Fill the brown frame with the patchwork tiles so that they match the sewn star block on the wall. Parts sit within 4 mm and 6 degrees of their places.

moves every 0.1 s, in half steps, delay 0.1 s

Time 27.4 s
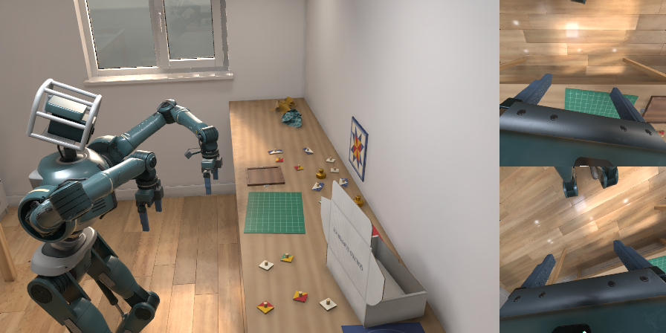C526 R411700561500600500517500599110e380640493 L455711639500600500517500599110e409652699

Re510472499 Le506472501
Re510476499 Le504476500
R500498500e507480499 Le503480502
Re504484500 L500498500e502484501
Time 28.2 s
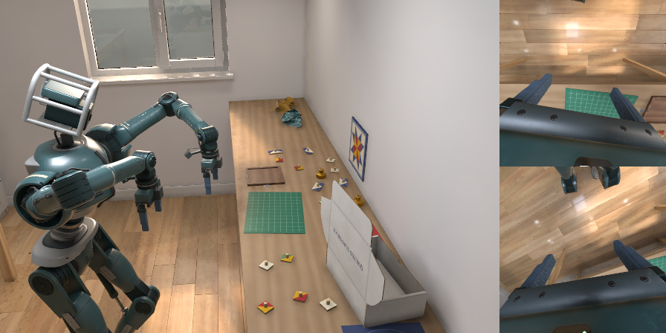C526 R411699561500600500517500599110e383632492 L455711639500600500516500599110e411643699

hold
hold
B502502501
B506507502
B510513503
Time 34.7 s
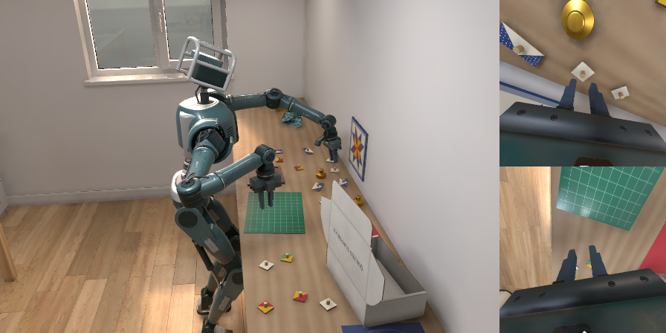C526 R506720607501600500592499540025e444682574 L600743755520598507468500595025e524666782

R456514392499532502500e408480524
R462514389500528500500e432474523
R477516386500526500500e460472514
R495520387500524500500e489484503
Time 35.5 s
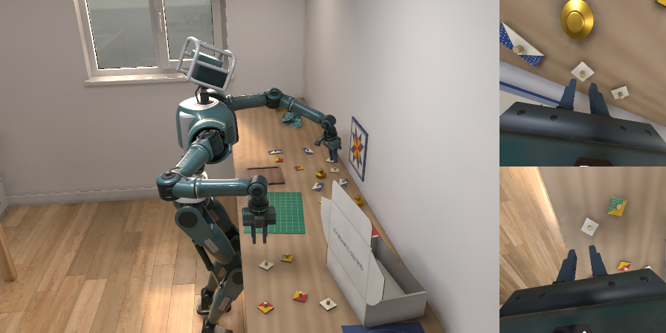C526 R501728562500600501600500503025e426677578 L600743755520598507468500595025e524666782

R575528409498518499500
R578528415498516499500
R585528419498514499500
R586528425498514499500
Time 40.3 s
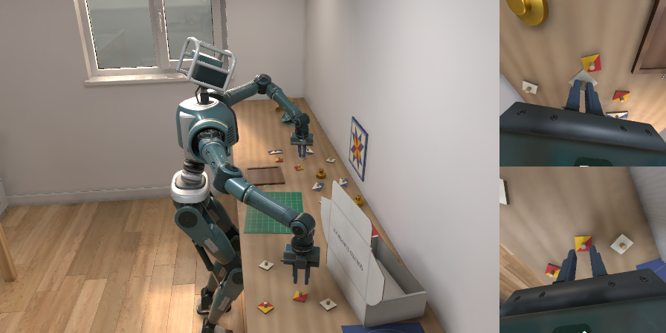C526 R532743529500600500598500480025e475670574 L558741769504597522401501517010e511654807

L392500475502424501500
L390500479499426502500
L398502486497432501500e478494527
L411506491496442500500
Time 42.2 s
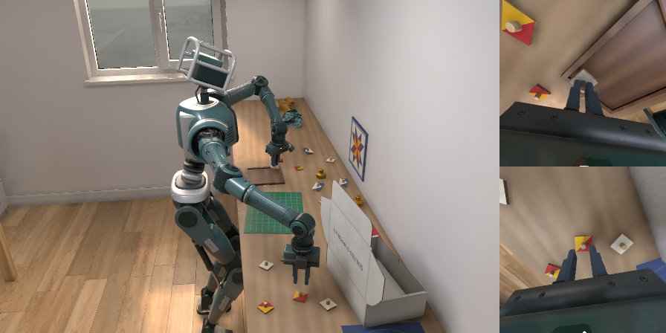C526 R532743529500600500598500480025e475670574 L524750763488598517418500442010e507658814

L502514501
L502508501e498516503
L503504502e494518510
L504500505e494516510
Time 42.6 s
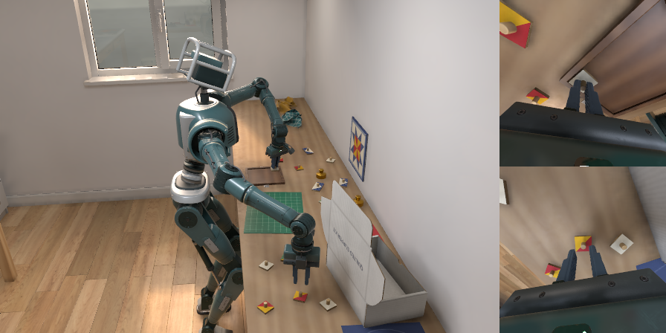C526 R532743529500600500598500480025e475670574 L525752763488598517418500442010e507661814

L504500505
hold
R500502500
hold
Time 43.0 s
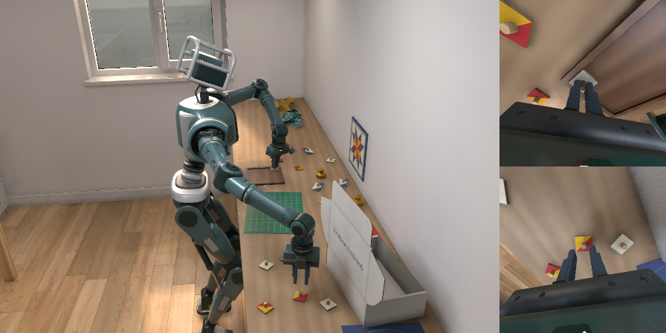C526 R532743529500600500598500480025e475669575 L525752763488598517418500442010e507663815

L503500502500500500515
R500506500
R499516497
R498530495
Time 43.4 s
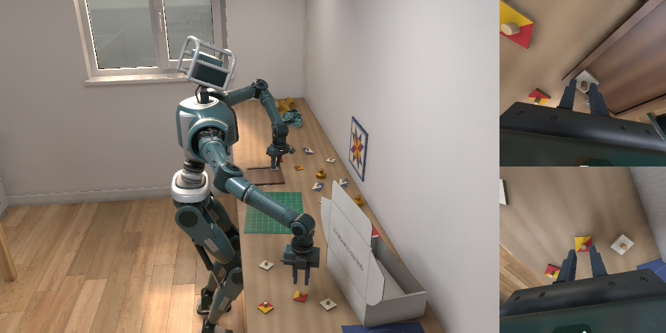C526 R532744529500600500598500480025e475670575 L525752763488598517418500442025e507663815

R499540493 L498498499
R498540495 L501490498
R499536497 L502478497
R498528499 L506460497
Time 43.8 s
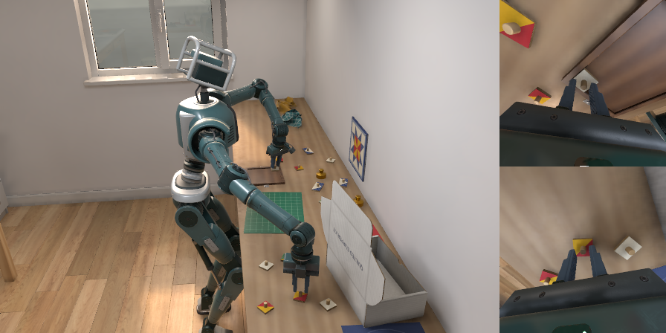C526 R532751528500600500598500480025e479672576 L525751763488598517418500442025e507662815

R500520500500502500475 L515448502499496497500
R500510500 L534458526498490496500
R500504500500500500500 L552478555495486497500
R500500500 L563494575493482496500
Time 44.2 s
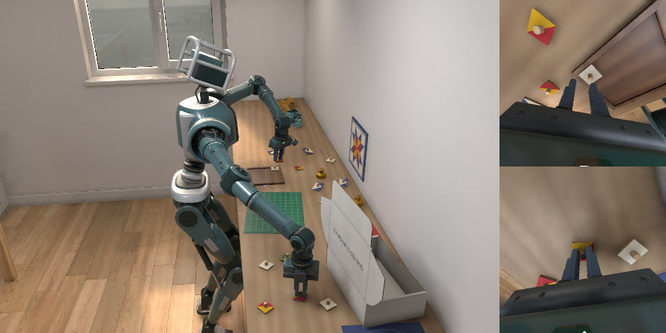C526 R532755528500600500598500480012e481674576 L530742766489598515421500438025e504658817

L567500580494482494500
L568502582494480494500
R500498500 L568502582495480493500
R500488500 L570500583495480493500
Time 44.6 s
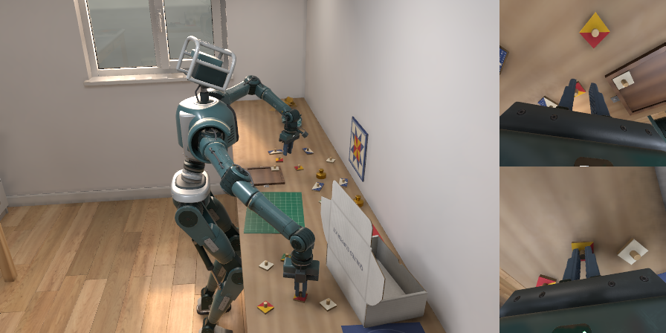C526 R532755528500600500598500480011e481674577 L544742783490599509430499428025e497660824

R500474500 L570500583495480493500
R500454504 L568502582495480493500
R499442518500502500500 L568502582495480493500e508506493
R495454550500508500500 L569502581498480492500
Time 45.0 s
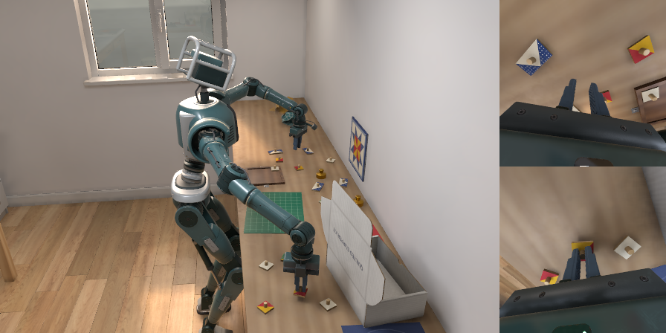C526 R532748529500600500598500480011e478672576 L558742800494600504442499419025e495663825

R494476584500514500500 L569502581498482492500
R493490606500516500500 L561508574497484494500
R493496613502516501500 L550514561497486494500
R490500619503518499500 L535516540498490495500
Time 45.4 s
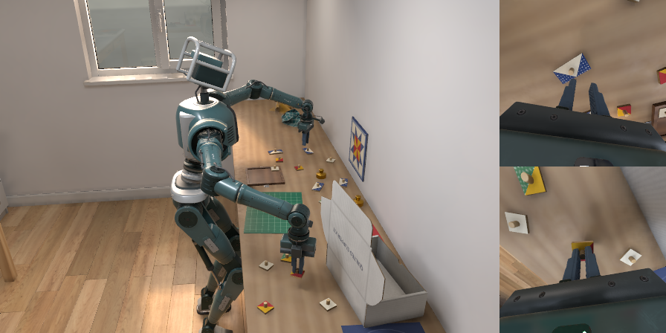C526 R531743546500600499596500471011e464670572 L571743816498600500452499412025e500665822

R490502619503518499500e463508500 L519516523500494496500
R491502617502518501500e474508501
R491502617502518501500e488506500
R491500617502518501500e496502502
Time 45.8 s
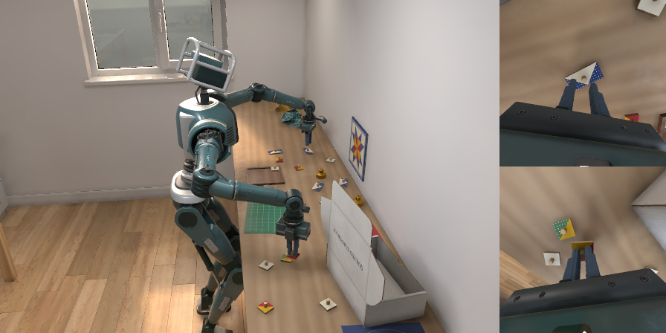C526 R529743570500600500591500459011e456672572 L575746820501600500456500410025e503669819

R491500617500518500500
R492500615500516500500
R492502615502518501500
R492500615503518499500
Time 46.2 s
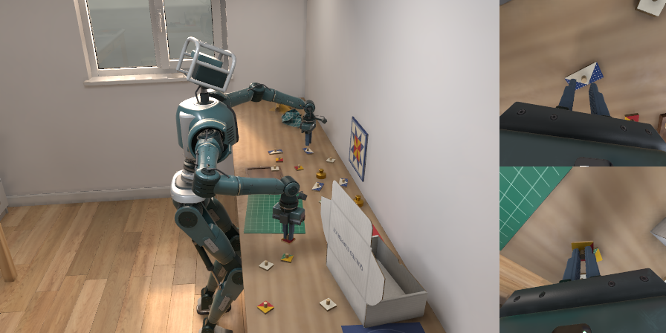C526 R527743594500600499585499448011e457671572 L575746820501600500456500410025e503669819

R490500614503518499500
R491500617502518501500
R491500617502518501500
R492500615500518500500e582490517
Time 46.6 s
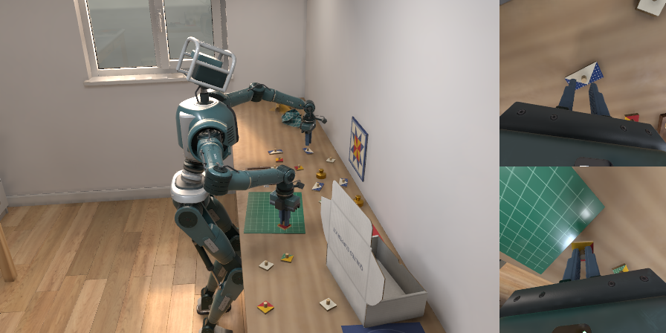C526 R526743618500600500578500438011e467670573 L575746820501600500456500410025e503669819

R492500615500518500500e593486527 Le499498502
R493500613500518500500e599486536
R492500615502518501500e604492548
R490500614502518501500e604496557
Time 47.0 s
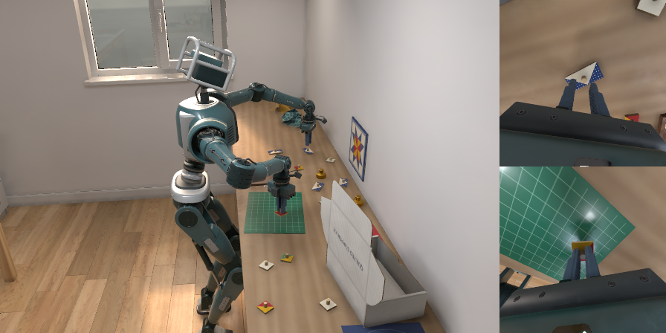C526 R524743642500600499570500428011e486668578 L575746820501600500456500410025e503669820

R492498615503518499500e603498570
R491498617501518498500e604496584 L500500500
R492500615500518500500
R492500615500518500500
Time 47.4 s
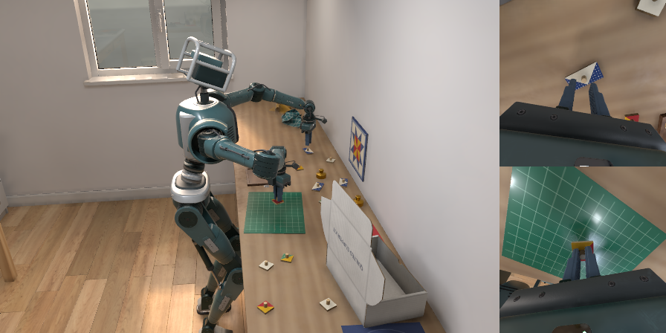C526 R522743666500600500560499420011e508667592 L575746820501600500456500410025e503669820

R490500614502518501500
R492498615503518499500
R492500615500518500500e556508612
R492500615500518500500e546506618
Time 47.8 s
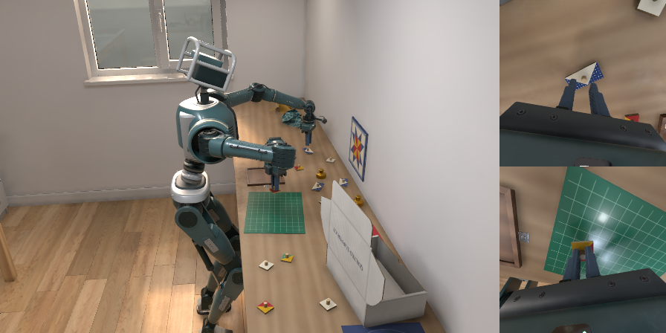C526 R521743690500600500550500413011e524669614 L575746820501600500456500410025e503669820

R490500614500518500500e534506614
R492498615503518499500
R492498615501516498500
R492500615501516498500
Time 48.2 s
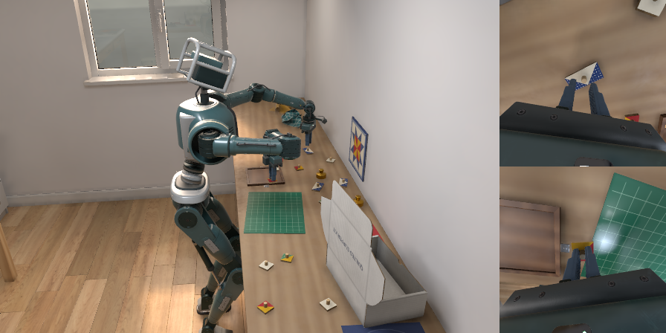C526 R519743714500600500538500408011e532671639 L575746820501600500456500410025e502669820

R490504614500518500500
R492508603502516501500
R493510588503514499500
R498514561
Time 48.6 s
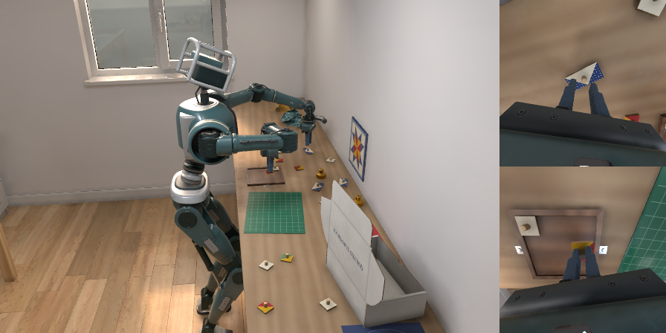C526 R517744736499600500527500404011e531674662 L575746820501600500456500410025e502669820

R499516534501504498500
R500512512500502500500
R501504503
hold
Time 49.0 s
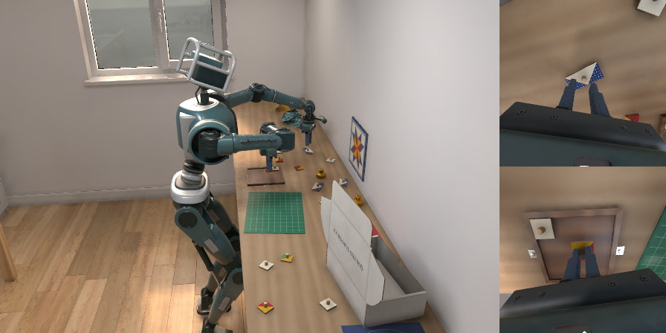C526 R517746743500600500524500403011e529677670 L575746820501600500456500410025e502669820

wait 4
R499506497
R498514496
R496522495
R498526496
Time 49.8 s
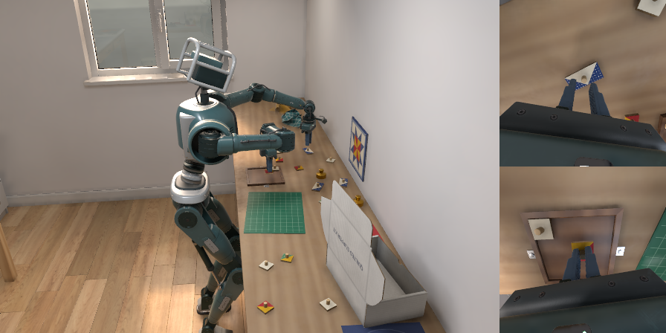C526 R517748742500600500524500403011e529677670 L575746820501600500456500410025e502669820

R499524497
R500518500
R500512500
R500508500
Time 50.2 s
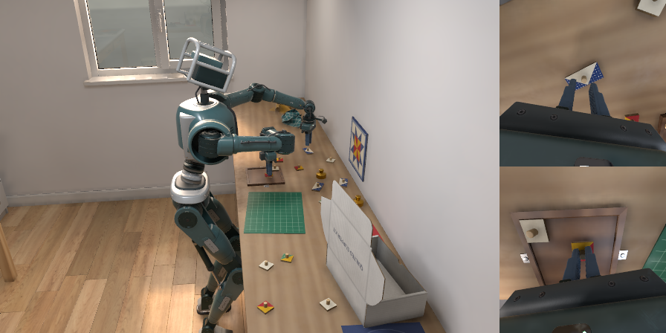C526 R517752742500600500524500403011e529680670 L575746820501600500456500410025e502669820

R500504500
hold
hold
R498500499500500500514 L500508500
L500516500e507502495
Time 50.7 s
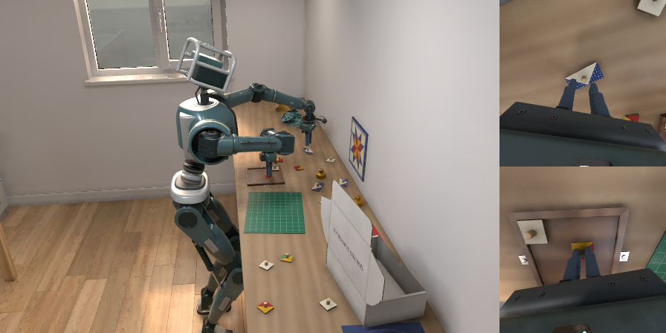C526 R517753742500600500524500403011e529680670 L575746820501600500456500410025e502669820

R500500500 L498530499501500503500
R502498501 L499536497
R500490500 L498534496
R501474498 L500522500498500499475
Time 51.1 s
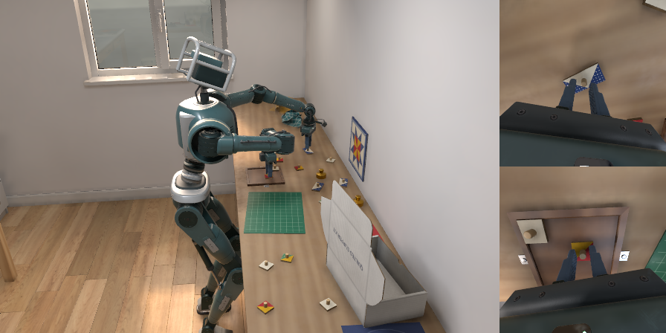C526 R516753742500600500524500403025e529680670 L575751820499600500456500410025e504671818

R499454490 L500510500
R499444474500498500500 L501504498500500500500
R498460439500494500500
R493482406500490500500
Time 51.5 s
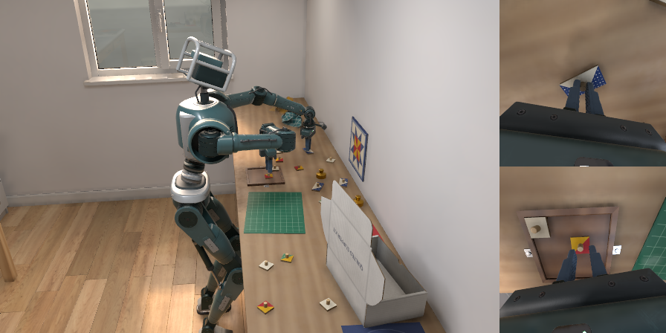C526 R516745739500600500525500403025e530675667 L575754820500600500456500410011e504673817

R494498386500488500500
R494500381500488500500 L500498500
R494502381499488502500 L500486500
R492502380499488502500 L498472499
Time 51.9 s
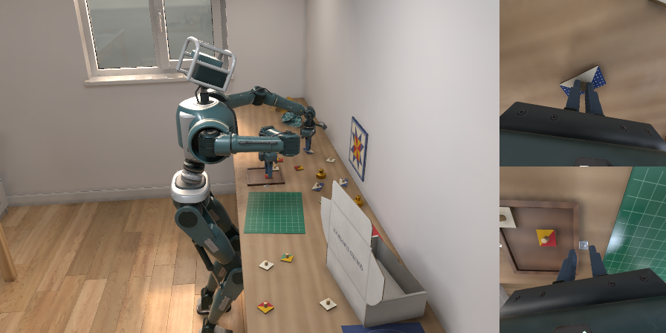C526 R515743718501600501532501405025e532672647 L575754820500600500456500410010e505673817

R491500382497488501500 L494452494
R491500382498488499500 L488440484
R493500383500488500500e454484379 L470454455500504500500
R493502383499488502500e441484381 L450478426500506500500
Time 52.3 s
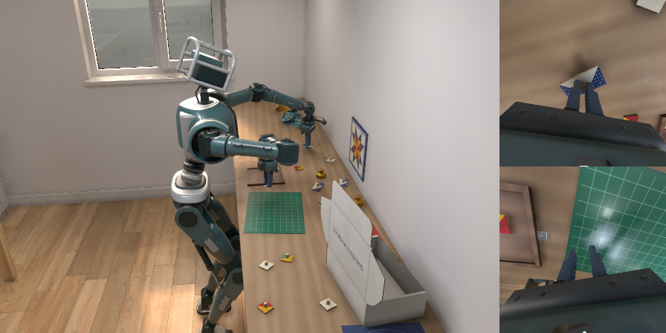C526 R513743694501600500540500408025e527670622 L574745818500600500456500410010e502668820

R494500381497488501500 L436494406499508502500
R492500380498488499500 L434498402499508502500
R492502380500490500500 L433500400499508502500
R494502381500490500500 L433498400500508500500
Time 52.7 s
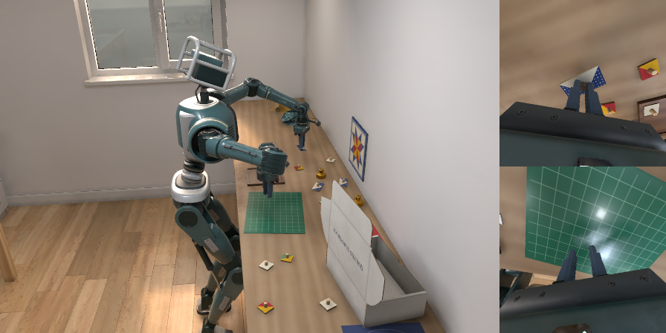C526 R512743669500600500548500412025e512668597 L562743801500600500451500413010e496663825

R494500381497488501500 L432500401499508502500e498486499
R493500383497488501500 L432500401497508501500e507486492
R491500382500488500500 L433498400497508501500
R494500381500488500500 L432498401500508500500
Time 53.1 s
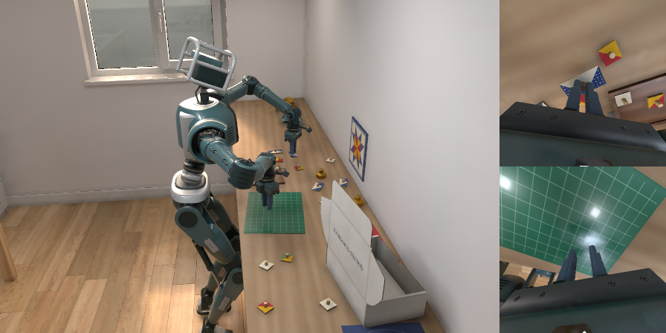C526 R510743645500600500555500416025e483669577 L548743781500600500446500416010e495660826

R492500380498488499500 L432500401500508500500
R494500381497488501500e372518494 L435502403499508502500
R494500381497488501500e385524504 L440506411499508502500
R494502381500488500500 L449510423499506502500
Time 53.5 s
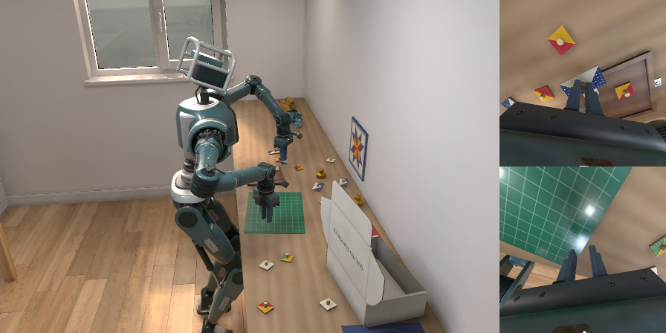C526 R508743620500600501561500421025e453672572 L534742760500600500441500419010e500659821

R492502380500488500500 L463514447
R492500380497486501500 L478516469497502501500
R493500383497486501500e459506511 L491512488
R495504384498488499500e472506509 L498504496500502500500
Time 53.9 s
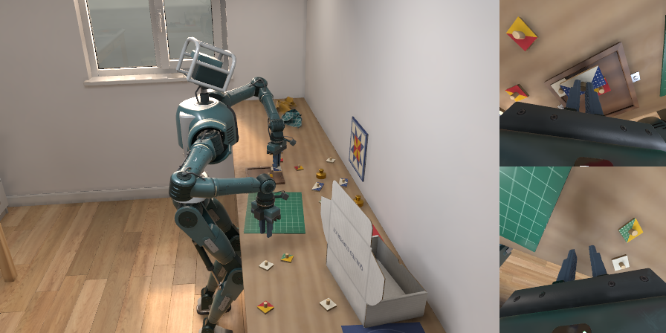C526 R507743596500600501568501427025e436675574 L526745748499600500439500421010e507661815

R494508393500490500500e481502505 L500500500
R495512407498490499500e496504502
R497514436497492501500
R499516465
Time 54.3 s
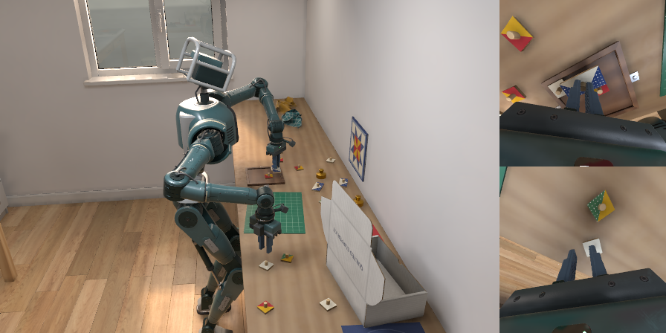C526 R505745573500600501573500432025e431676576 L526746748499600500438500421010e507661814

R499510486
R498504495500500500500
hold
hold
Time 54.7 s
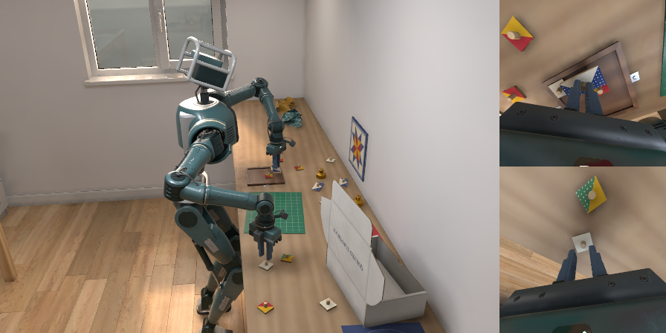C526 R505747569500600500575500433025e432676576 L526746748499600500438500421010e507661814

hold
L500508500500498500500
L500516500
L500524500
L500526500
